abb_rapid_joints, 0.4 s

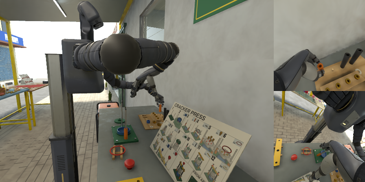R joints 84 72 -78 120 -51 98 90, 319 -265 332, 0 0 -100, -80 60 0, 96, tips 15 -13 123, 21 106 124, 4 106 125, -13 107 122, -28 103 103. L joints 35 43 -31 65 80 -49 -2, 632 332 105, -2 -47 -88, -100 5 0, 7, tips 16 -31 124, 16 -62 125, 7 -44 63, -9 -41 57, -21 -41 52. Torso joints 850. Base. Camera 162 -871 466, 20 97 -17, 98 -20 1
T_ROB_R: MoveAbsJ [84.4,71.9,-78.4,120.4,-51.3,97.9,90.1], vmax, fine, tool0;
T_ROB_R: g_MoveTo 96.0;
T_ROB_R: Set_thumb [14.8,-12.6,122.8];
T_ROB_R: Set_index [21.1,106.2,124.0];
T_ROB_R: Set_middle [3.6,106.2,125.1];
T_ROB_R: Set_ring [-12.8,107.0,121.8];
T_ROB_R: Set_little [-27.9,103.0,103.0];
T_ROB_L: MoveAbsJ [34.6,43.4,-31.4,65.5,80.4,-48.9,-1.6], vmax, fine, tool0;
T_ROB_L: g_MoveTo 7.3;
T_ROB_L: Set_thumb [15.6,-30.6,124.1];
T_ROB_L: Set_index [15.8,-61.7,125.4];
T_ROB_L: Set_middle [6.8,-44.1,63.3];
T_ROB_L: Set_ring [-9.5,-41.2,56.9];
T_ROB_L: Set_little [-21.3,-40.6,51.9];
Set_torso [849.9];
Set_base [0.0,0.0,0.0];

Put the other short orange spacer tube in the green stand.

T_ROB_R: Set_thumb [14.8,-12.6,123.1];
T_ROB_R: Set_index [21.1,106.2,124.1];
T_ROB_R: Set_middle [3.7,106.4,125.0];
T_ROB_R: Set_ring [-12.8,106.9,121.8];
T_ROB_R: Set_little [-28.1,104.8,102.8];
T_ROB_L: MoveAbsJ [33.0,48.3,-30.2,76.0,84.5,-55.5,-3.2], vmax, fine, tool0;
T_ROB_L: g_MoveTo 0.0;
T_ROB_L: Set_thumb [16.6,-41.5,121.2];
T_ROB_L: Set_index [16.9,-52.1,122.6];
T_ROB_L: Set_middle [6.7,-44.5,62.7];
T_ROB_L: Set_ring [-10.0,-41.7,56.4];
T_ROB_L: Set_little [-21.1,-41.0,51.1];
